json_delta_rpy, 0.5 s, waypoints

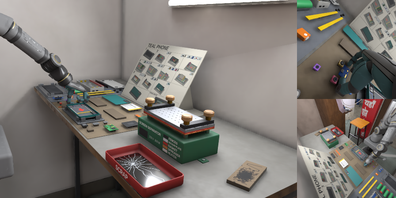R 474 173 -2, 0 0 -100, 99 -13 0, 21, tips 13 16 90, 14 63 91, 5 37 62. Base. Camera 98 -946 353, 53 80 -26, 84 -54 4

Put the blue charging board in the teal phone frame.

{"arm": {"position": {"x": -0.4, "y": 0.1, "z": -0.4}, "rotation": {"roll": -0.1, "pitch": 0.0, "yaw": 0.5}, "grip": 0.17, "thumb": {"thumb_x": 0.9, "thumb_y": 3.6, "thumb_z": 0.1}, "index": {"index_x": 0.0, "index_y": -5.0, "index_z": 0.0}, "middle": {"middle_x": 0.0, "middle_y": 0.0, "middle_z": 0.4}}, "base": {"forward": 0.0, "left": -0.1, "turn_left": 0.0}}
